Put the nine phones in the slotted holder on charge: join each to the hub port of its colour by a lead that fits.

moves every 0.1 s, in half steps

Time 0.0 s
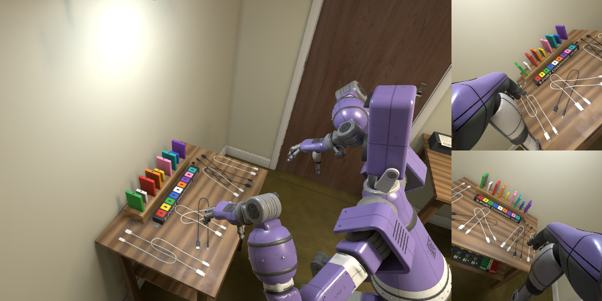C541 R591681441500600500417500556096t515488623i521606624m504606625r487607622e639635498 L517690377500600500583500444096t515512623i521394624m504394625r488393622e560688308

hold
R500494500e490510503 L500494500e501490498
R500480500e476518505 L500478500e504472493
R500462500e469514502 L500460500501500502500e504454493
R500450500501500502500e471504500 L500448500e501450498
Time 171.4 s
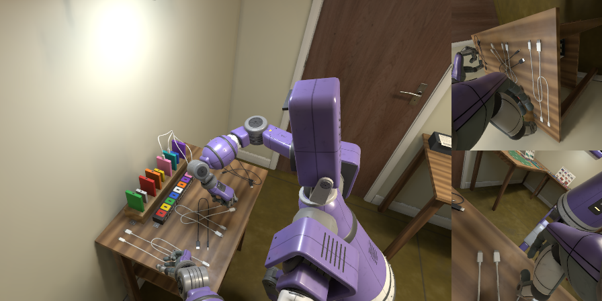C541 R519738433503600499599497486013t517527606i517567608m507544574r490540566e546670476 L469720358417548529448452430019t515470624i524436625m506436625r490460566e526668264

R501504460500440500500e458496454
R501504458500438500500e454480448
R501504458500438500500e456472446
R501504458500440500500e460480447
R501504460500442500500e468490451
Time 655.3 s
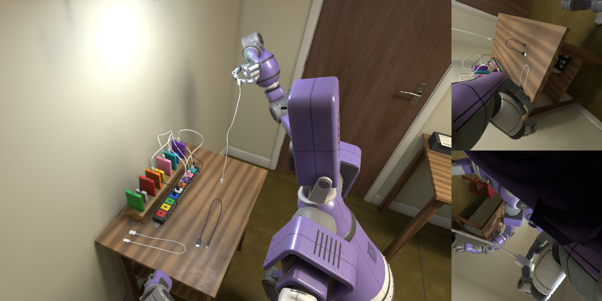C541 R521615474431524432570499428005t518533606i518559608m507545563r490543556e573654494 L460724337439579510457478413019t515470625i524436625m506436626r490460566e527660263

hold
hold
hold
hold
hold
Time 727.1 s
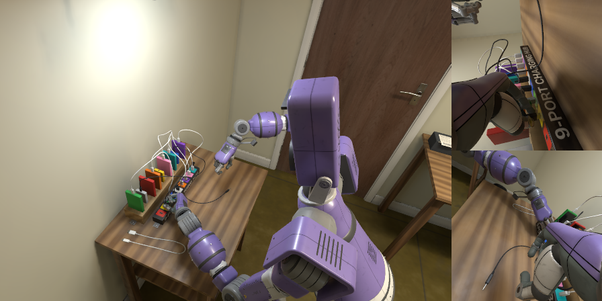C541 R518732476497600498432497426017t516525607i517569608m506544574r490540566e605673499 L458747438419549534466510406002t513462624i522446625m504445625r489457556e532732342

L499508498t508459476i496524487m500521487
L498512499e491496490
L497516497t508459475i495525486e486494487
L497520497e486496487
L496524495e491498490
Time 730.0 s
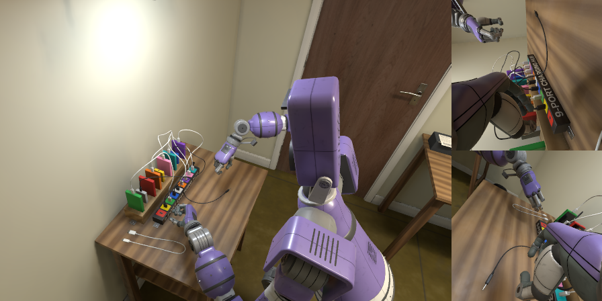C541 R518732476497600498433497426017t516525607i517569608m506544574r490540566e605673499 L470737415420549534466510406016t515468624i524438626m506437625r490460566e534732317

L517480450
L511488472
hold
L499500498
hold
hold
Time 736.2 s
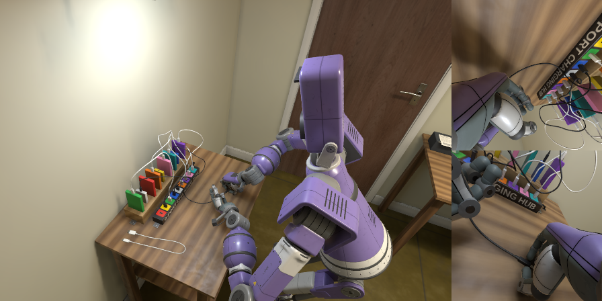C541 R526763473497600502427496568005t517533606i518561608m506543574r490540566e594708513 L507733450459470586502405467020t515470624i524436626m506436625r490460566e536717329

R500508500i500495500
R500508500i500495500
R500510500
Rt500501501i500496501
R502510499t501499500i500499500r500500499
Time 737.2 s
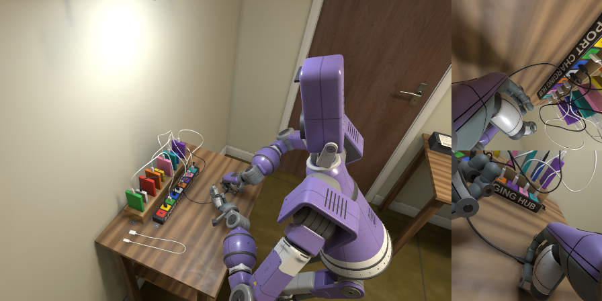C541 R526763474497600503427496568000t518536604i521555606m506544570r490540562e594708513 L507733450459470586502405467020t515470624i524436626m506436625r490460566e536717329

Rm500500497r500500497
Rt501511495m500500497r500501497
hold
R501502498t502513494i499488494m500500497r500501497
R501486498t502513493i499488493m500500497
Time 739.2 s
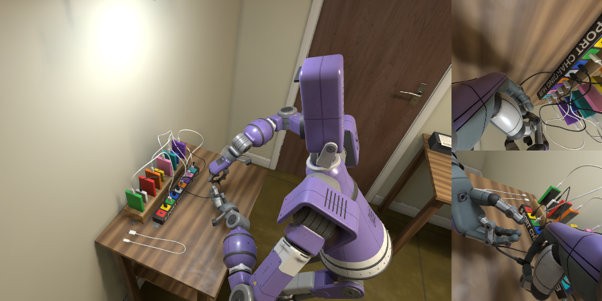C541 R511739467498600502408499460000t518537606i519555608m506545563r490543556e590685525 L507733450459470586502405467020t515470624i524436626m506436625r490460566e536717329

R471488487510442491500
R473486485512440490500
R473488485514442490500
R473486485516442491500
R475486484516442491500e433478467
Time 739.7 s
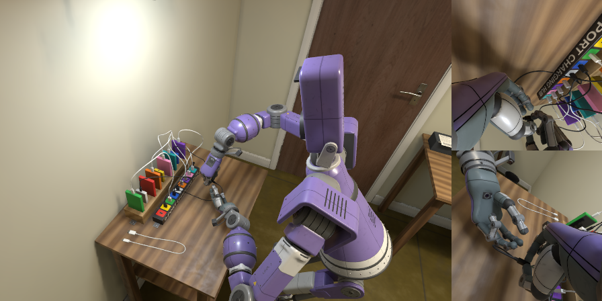C541 R504736464503599513439512421000t518537606i519555608m506545563r490543556e576680520 L507733450459470586502405467020t515470624i524436626m506436625r490460566e536717329

R475486484516440489500e431476461
R473488487518442489500
R475488486516444491500
R477488486516448491500
R480488489512454492500
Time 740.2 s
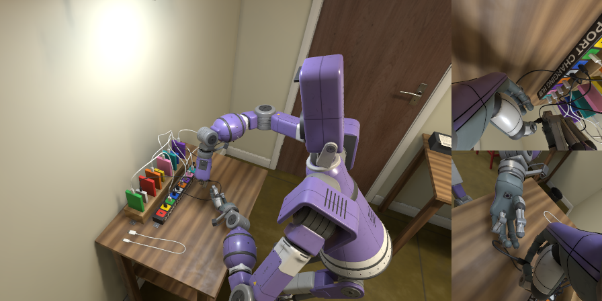C541 R497732460500596529490529405000t518537606i519555608m506545563r490543556e560675509 L507733450459470586502405467020t515470624i524436626m506436625r490460566e536717329

R483492492510464493500
R491496496507476496500
R495498497
hold
hold
hold
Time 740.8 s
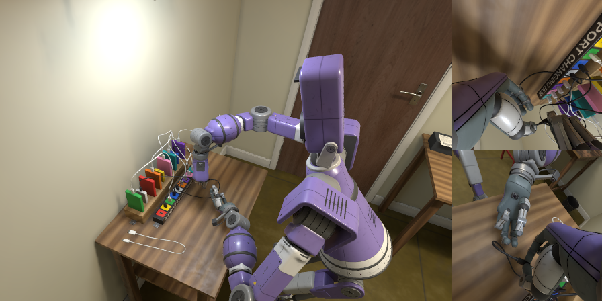C541 R495732460498594533504533406000t518537606i519555608m506545563r490543556e554674503 L507733450459470586502405467020t515470624i524436626m506436625r490460566e536717329

L493494512504496493500
L484490525506494486500
L478488533506494484500
L473490530505496488500
L474492526
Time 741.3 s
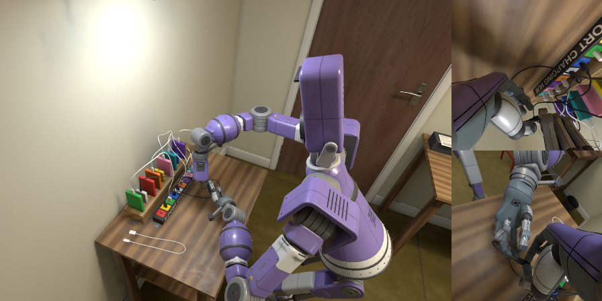C541 R495732460498594533504533406000t518537606i519555608m506545563r490543556e554674503 L502731456453470583494407463020t515470624i524436626m506436625r490460566e533718335

L475494522t500498500i500503500m500502500
L485496513t500495500i500506500m500504500
Lm500504500
Lt500496500i500506500m500504500
Lt500496500i500506500m500504500
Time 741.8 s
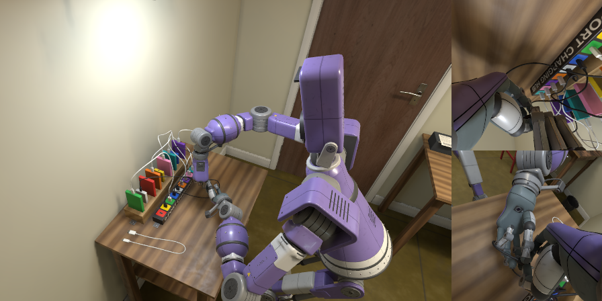C541 R495732460498594533504533406000t518537606i519555608m506545563r490543556e554674503 L499730458453470583494407463009t515465624i524443626m506440625r490460566e530718338

Rt503514492i503486490 Lt500496500i500506500m500504500
Lt500496500m500505500
Lt500501500i500501499m500505500
Lt501494498i499506498m500502499
Lt501485495i498510497m500505497r500500497
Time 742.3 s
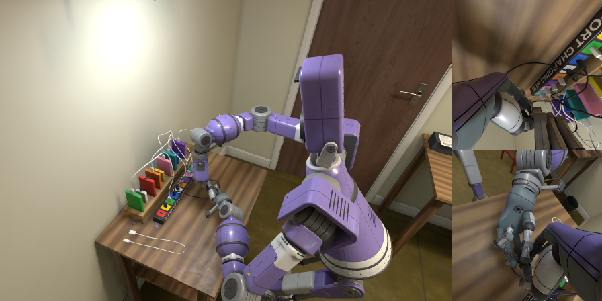C541 R495731460498594533504533406000t518536606i519555608m506545563r490543556e554674503 L499730458453470583494407463004t515464625i525446626m506444625r490460566e530718338

Lt502478492i497513496m499508495
Lt502478492i496513495m499509495r500500497
Lr500500497
Lm500509496r500500497
Lr500500497
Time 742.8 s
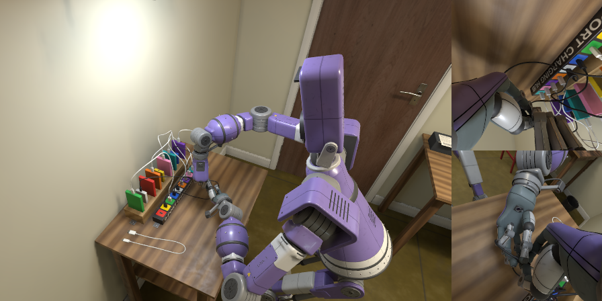C541 R495732460498594533504533406000t519536606i519554607m506545563r490543556e554674503 L499730458453470583494407463002t514463624i523446626m506444625r490459561e530718338

Lr500500497
hold
Rt501511494i502490494 Lr500499497
Rt501504498i501496498
Rt500499500i500501500
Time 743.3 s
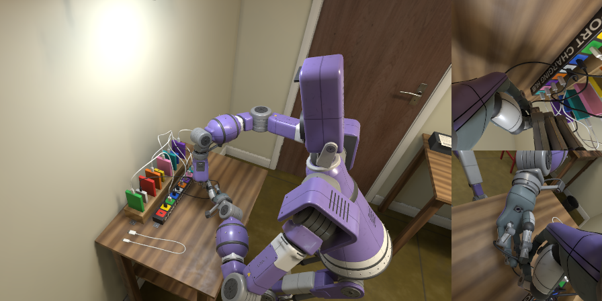C541 R495732460498594533504533406000t519536606i520555607m506545563r490543556e554674503 L499730458453470583494407463002t514463624i523446626m506444625r490459557e530718338

Rt500498500 Lr500499499
Rt500498500i499502500
Rt500498500i499503500
Rt500494500i499508500m500500502r500499502
Rt500494501i499510500m500499506r500499505
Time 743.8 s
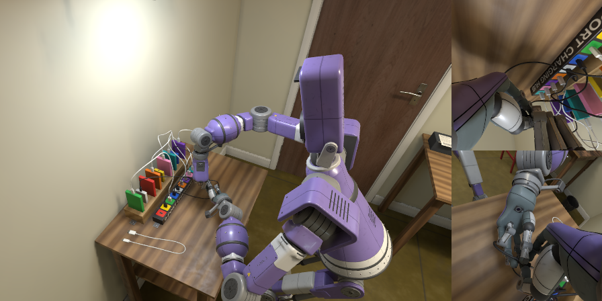C541 R495732460498594533504533406008t518531606i518561607m506545564r490542557e554674503 L499730458453470583494407463002t514463624i523447626m506444625r490458556e530718338

Rt499497500i499507500r500499506
Ri499502500m500500506r500499506
Rm500500506r500499505
Rr500499504
R500498500i500499500
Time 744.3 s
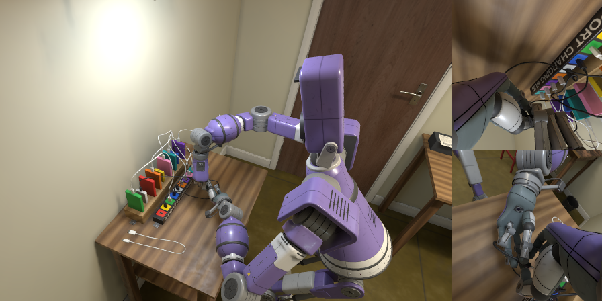C541 R495732460498594533504533406011t517529606i518565607m506544573r490540565e554674503 L499730458453470583494407463002t514463624i523447626m506444625r490458556e530718338

R495490497m500500501
R490480494
R485470500
R486462510
R489458522
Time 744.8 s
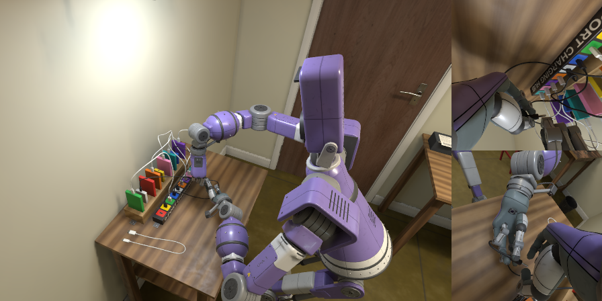C541 R492725460498594533504533406010t517529606i518564607m506544574r490540566e553671502 L499730458453470583494407463002t514463624i523447626m506444625r490458556e530718338

R492460523e499474504
R494476516
hold
hold
hold
R512504513498506501500 L496496501504496491500
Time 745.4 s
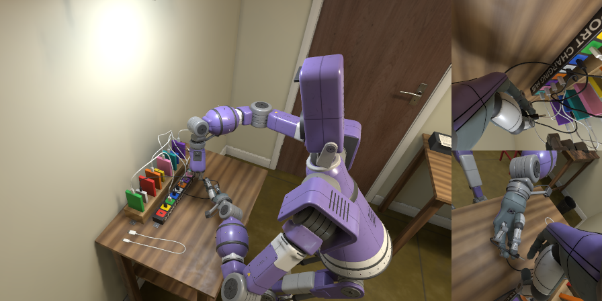C541 R491721463498594533504533406010t517529606i518564607m506544574r490540566e553668503 L499730458453470583494407463002t514463624i523447626m506444625r490458556e530718338

R527506530494514502500 L490492503509494481500
R544512552489524505500 L483486505516490468500
R554514566485530506500 L479482506520486461500
R563518578483536505500e603514577 L474478505522484454500
R569518584481538505500 L473476506525484449500
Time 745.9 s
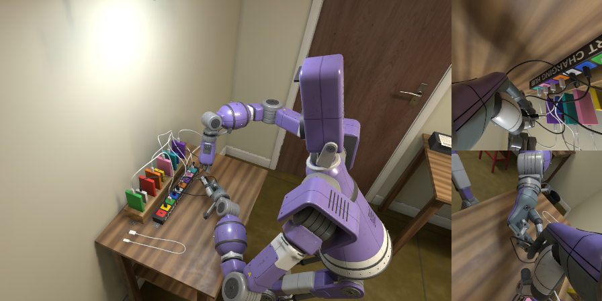C541 R502724476500597524483524404010t517529606i518564607m506544574r490540566e569671518 L494726459437475574473418449002t514463624i523447626m506444625r490458556e531719340

R574520587481540505500 L473474506525484447500
R574520587481540507500 L473474506527482447500e510516520
R572520586483540507500 L471474506525482449500e511518524
R572520586483540505500 L471476506525482449500
R569518582483538505500 L468474505527482449500
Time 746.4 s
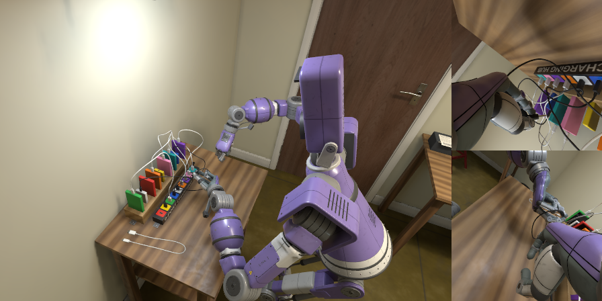C541 R521729497501600508449507414010t517529606i518564607m506544574r490540566e602673531 L486720460419493559452450428002t514463624i523447626m506444625r490458556e532722345

R562516574483534505500 L468474505527482449500
R550514559487526504500 L465474508525484449500
R534510540492518502500 L455476511525484449500
R517506522496510501500 L433482519525484449500
R507502509 L412488527525482449500e475490559
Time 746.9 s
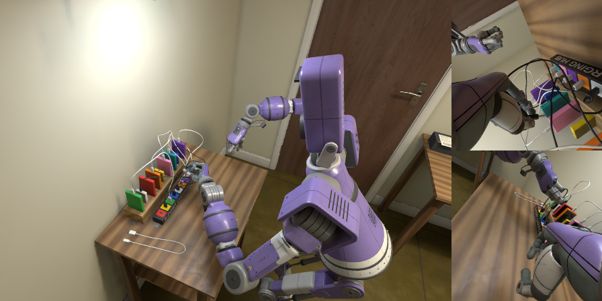C541 R532732510498600498432497426010t517529606i518564607m506544574r490540566e619671532 L475716462414519548450492414002t514463624i523447626m506444625r490458556e531724354

L398496535522484454500e465480566
L396504537520488459500e458470564
L406512535515490471500
L425518527510492483500
L444526522504496493500
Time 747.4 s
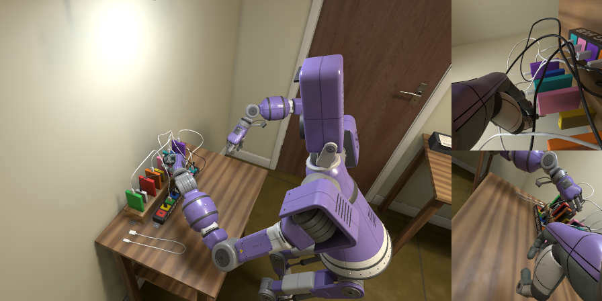C541 R532732510498600498432497427010t517529606i518564607m506544574r490540566e619671532 L451718470418538543462520410002t514463624i523447626m506444625r490458556e521717369

L461526515501500498500
L479516508500500500500
L490506503
L500502500
hold
hold
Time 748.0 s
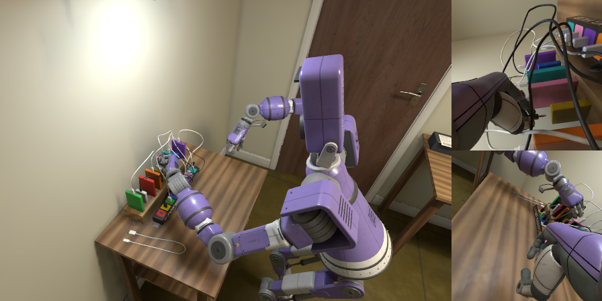C541 R532732510498600498432497426010t517529606i518564607m506544574r490540566e619671532 L446721472419539543462521410002t514463624i523447626m506444625r490458556e518713371

L500506500
L502510499
L502512499
L499508498
L499508498
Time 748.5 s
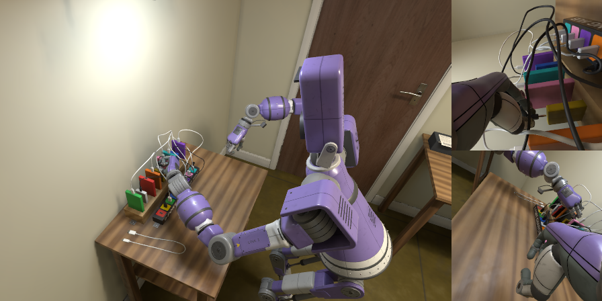C541 R532732510498600498432497426010t517529606i518564607m506544574r490540566e619671532 L446723472419539543462521410002t514463624i523447626m506444625r490458556e519714371

L500508500
hold
hold
hold
L499502498t504476490i497514494m499511495r499499500
Lt505470486i496517493m499514493
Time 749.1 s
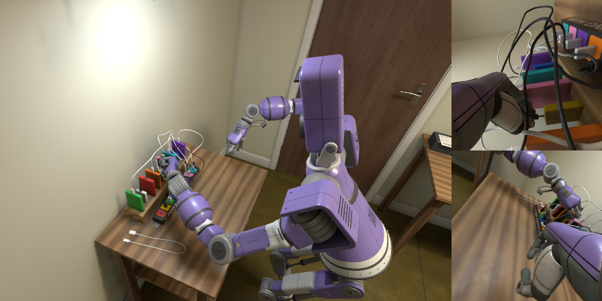C541 R532732510498600498432497426010t517529606i518564607m506544574r490540566e619671532 L446724472419539543462521410002t514463624i523447626m506444625r490457556e519714371

L499504498502500499500t505469485i496518492m499514492
L499508498
L499508498502500499500
L500512500502500499500
hold
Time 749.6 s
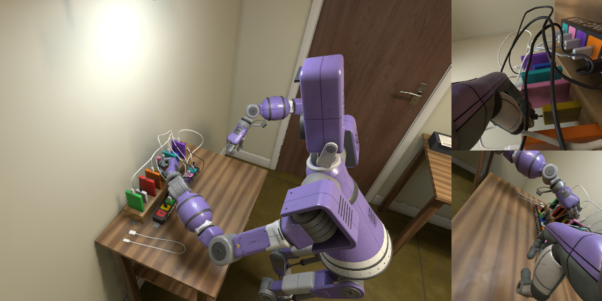C541 R532732510498600498432497426010t517529606i518564607m506544574r490540566e619671532 L446725472419538544463523410002t513462624i522446626m508444625r489457556e519714370

hold
hold
hold
L500502500t505472487i498517492m497513493
L500500500t504485494i500507496m498506496r501502504
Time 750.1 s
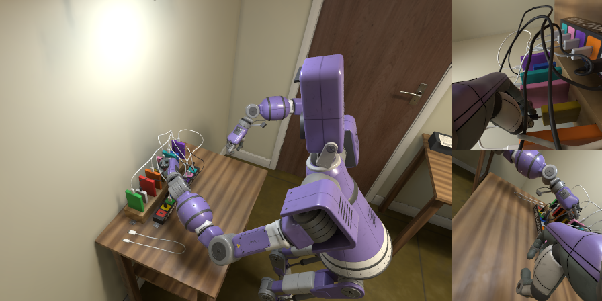C541 R532732510498600498432497426010t517529606i518564607m506544574r490540566e619671532 L446725472419538544462523410001t513462624i528449626m506444625r489457556e519714370

Lt502500499i500493500m499498499r501501505
Lt502505500i496490500m500495500r501503507
Lt502506501i498492500r500502507
Lt502506501m500497501r500501505
Li499499500m500499500
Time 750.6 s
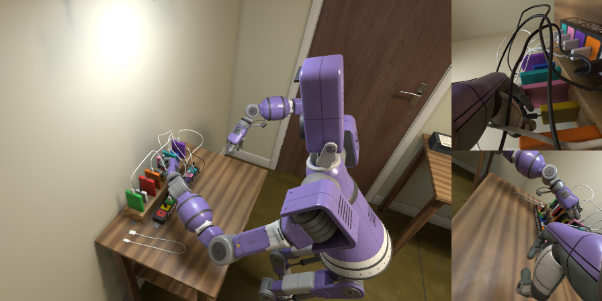C541 R532732510498600498432497426010t517529606i518564607m506544574r490540566e619671532 L446726472419538544463523410014t515467624i524438625m506438625r490460566e519714370

hold
Lt500502500i500501500m500501500
hold
Lt499502500
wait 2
L500498500499500502500
L501496502489498520500t499502501
L501492504477498538500
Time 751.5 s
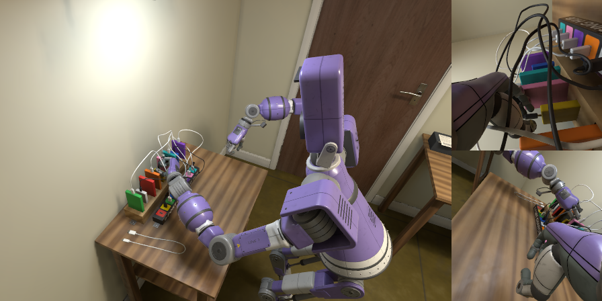C541 R532732510498600498432497426010t517529606i518564607m506544574r490540566e619671532 L446725472416536542462518409014t515468624i524439625m506439625r490460566e520714371

L503492503481498530500
Lt500496500i500503500m500503500
Lt500493499i500505500m500505500
Lt500493499i500505500m500505500
Lt500494500i500506500m500505500
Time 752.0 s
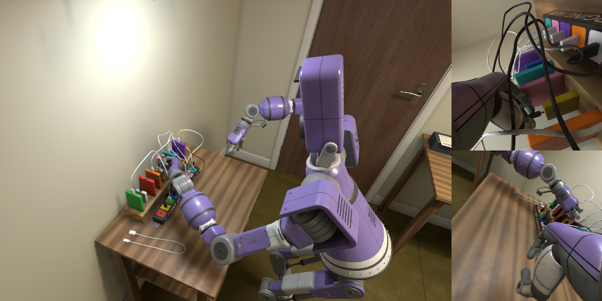C541 R532732510498600498432497426010t517529606i518564607m506544574r490540566e619671532 L446724472412528538462506408006t515464624i524443626m506443625r490460566e521716372

Lt500498500i500501500m500505500
Lt500499500i500502500m500501500
Lt501490497i499507498m500505498r500500499
Lt502481493i498511496m499509495r500500497
Lt503476490i497513495m499512494
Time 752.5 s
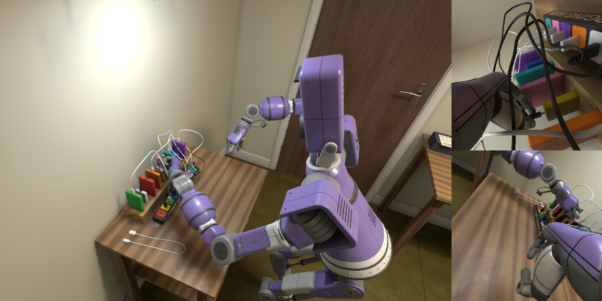C541 R532732510498600498432497426010t517529606i518564607m506544574r490540566e619671532 L446724472412528539462506408002t515463625i524445626m506446626r490460565e521716372

Lr500500497
Lr500500497
hold
Lr500500497
L500502500t503474489i496514494m499512493
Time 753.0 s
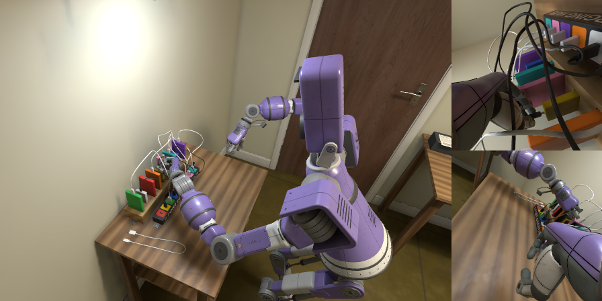C541 R532732510498600498432497426010t517529606i518564607m506544574r490540566e619671532 L446724472412528539462506408001t515462624i524446626m507446625r490460560e521716372

L500504500t504468484i496517492m498516491r500499497
L500508500t505467483i496518492
L499512498t505466483r500499498
L499516496r500499499
L499520496m496516491
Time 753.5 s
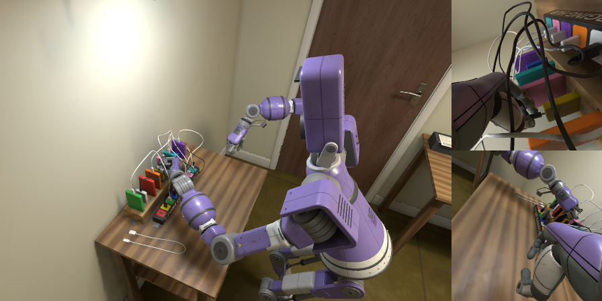C541 R532732510498600498432497426010t517529606i518564607m506544574r490540566e619671532 L446724473412527539461507408000t514462625i528448625m509447625r490458557e521716372

L498522494t505465482r499499499
hold
hold
L497518497
hold
hold
